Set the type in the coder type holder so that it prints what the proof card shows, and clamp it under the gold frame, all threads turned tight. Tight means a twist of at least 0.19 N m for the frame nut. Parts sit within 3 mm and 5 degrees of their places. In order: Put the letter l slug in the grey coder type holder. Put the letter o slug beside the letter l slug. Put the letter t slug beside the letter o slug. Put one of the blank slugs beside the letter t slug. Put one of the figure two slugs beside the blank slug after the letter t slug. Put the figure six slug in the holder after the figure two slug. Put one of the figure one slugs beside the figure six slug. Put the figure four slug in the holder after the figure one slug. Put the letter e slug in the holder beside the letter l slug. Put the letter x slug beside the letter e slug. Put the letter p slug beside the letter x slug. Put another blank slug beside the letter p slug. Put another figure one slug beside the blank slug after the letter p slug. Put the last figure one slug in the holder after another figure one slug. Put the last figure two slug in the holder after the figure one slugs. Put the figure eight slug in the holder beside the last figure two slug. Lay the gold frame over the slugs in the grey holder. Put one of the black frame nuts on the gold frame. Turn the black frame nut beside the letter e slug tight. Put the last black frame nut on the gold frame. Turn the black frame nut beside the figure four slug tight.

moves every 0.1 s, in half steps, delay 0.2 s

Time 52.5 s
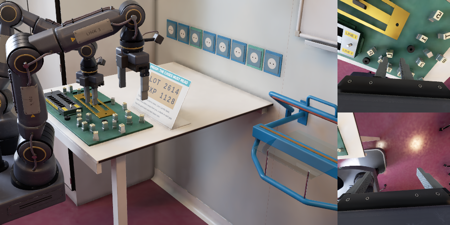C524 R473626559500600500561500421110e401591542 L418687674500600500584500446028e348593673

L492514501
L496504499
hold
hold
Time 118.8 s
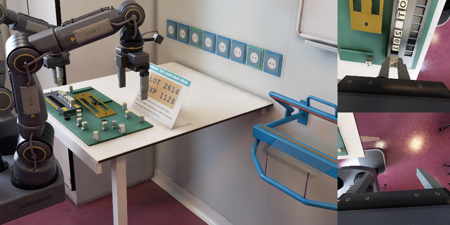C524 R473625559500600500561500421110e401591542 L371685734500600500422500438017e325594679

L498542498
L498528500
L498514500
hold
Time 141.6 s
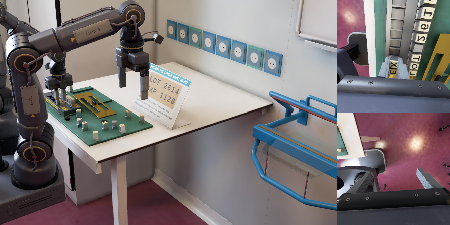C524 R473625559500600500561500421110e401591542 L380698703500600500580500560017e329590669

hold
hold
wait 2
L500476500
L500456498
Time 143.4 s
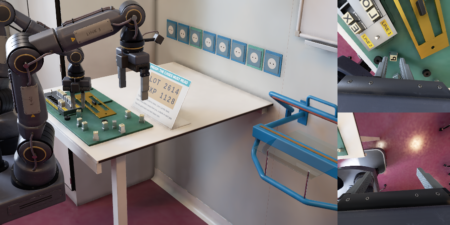C524 R473626559500600500561500421110e401591542 L404693683500600500600500501028e342590664

hold
hold
L498520500
L498540500
L496542499
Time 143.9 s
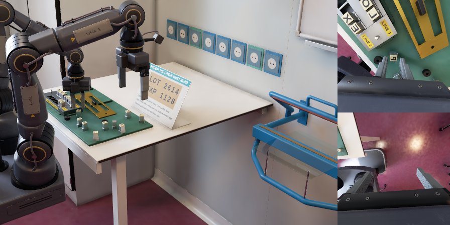C524 R473626559500600500561500421110e401591542 L404693683500600500600500501028e342590664

L496528499
L498514500500500500500
hold
hold
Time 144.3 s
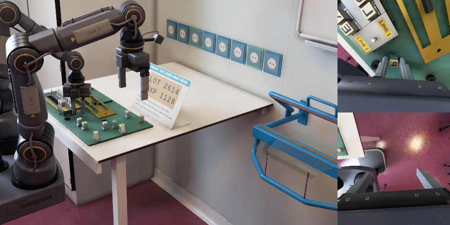C524 R473626559500600500561500421110e401591542 L404701683500600500600500501028e348590664

L498498500500500500482
hold
hold
hold
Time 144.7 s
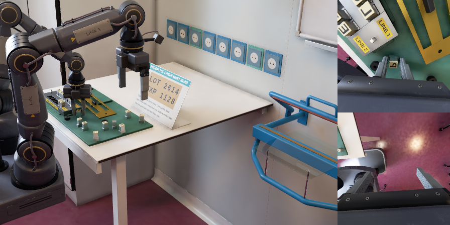C524 R473626559500600500561500421110e401591542 L404701683500600500600500501026e348590664

hold
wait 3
L496476499
L496448499
L493418505500496500500
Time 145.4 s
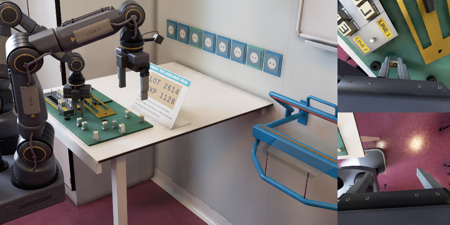C524 R473626559500600500561500421110e401591542 L404701683499600500600501501017e347590664

L484406514500490500500
L467422527500480500500
L451450543500468500500
L432476560500456502500
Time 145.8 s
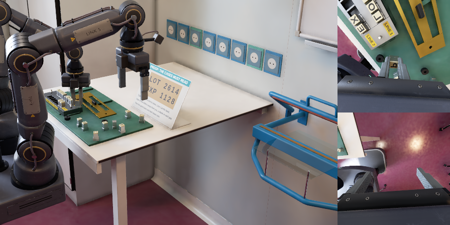C524 R473626559500600500561500421110e401591542 L402684685500600500600500506017e333589666

L419492572500446500500
L415500573500444500500
L422500566500448500500
L441498549502462502500
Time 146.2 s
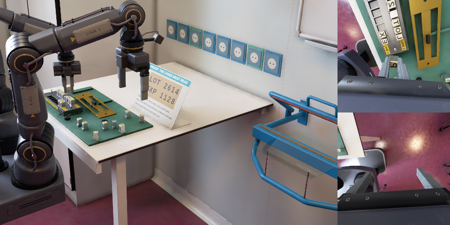C524 R473626559500600500561500421110e401591542 L388680697500600500592500538017e319591669

L460502534502474502500
L481524515500488500500
L493546505500496500500
L498556500
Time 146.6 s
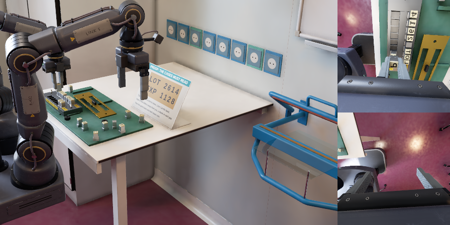C524 R473625559500600500561500421110e401591542 L377680706500600500581500559017e314592670

L500556500
L498542500
L498528500
L498512498
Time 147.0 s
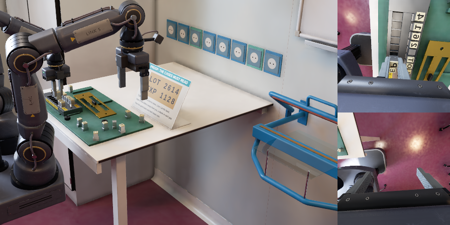C524 R473625559500600500561500421110e401591542 L377692707499600500580501561017e323591670

hold
hold
hold
hold
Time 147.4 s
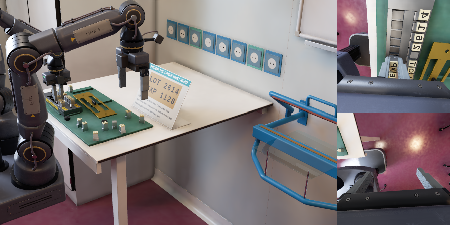C524 R473625559500600500561500421110e401591542 L377694707500600500580500561017e325591670

L498500500
L498502500
L500504500
L500506500e511498496
L498508500e513498496
L498510500e512498498
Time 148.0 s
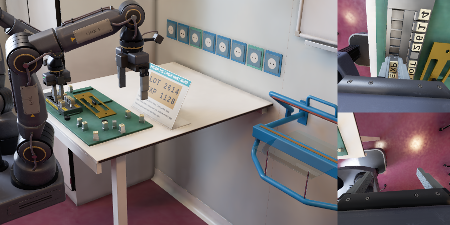C524 R473625559500600500561500421110e401591542 L377695707499600500579501561017e326591670

L498512500
L498512500
L498508500
hold
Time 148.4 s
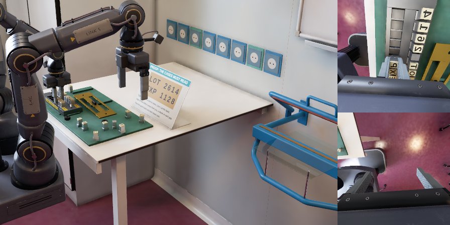C524 R473625559500600500561500421110e401591542 L377698707500600500580501561017e328590669

hold
L498502500500500500511
hold
hold
L500500500
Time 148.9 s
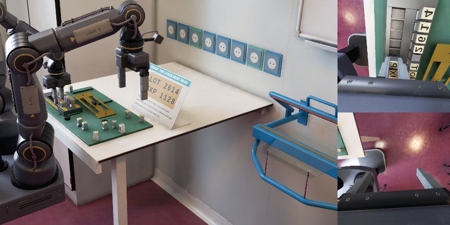C524 R473625559500600500561500421110e401591542 L377698707500600500580500561025e329590669

hold
hold
L498494500
L498476500
L498456500
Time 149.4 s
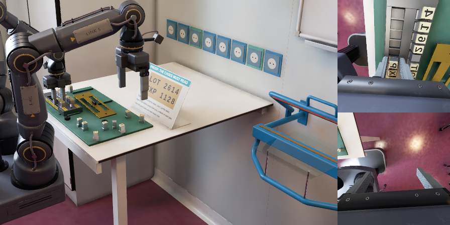C524 R473625559500600500561500421110e401591542 L377698707500600500580501561028e329590669

L498458498
L501470496500502500500
L519484485500518500500
L541494470500538500500
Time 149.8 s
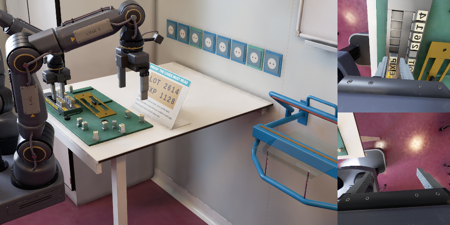C524 R473625559500600500561500421110e401591542 L377691707500600500580500561028e322591669

L571500449500564500500
L596500430500584500500
L607500424500594500500
L610500421500598498500
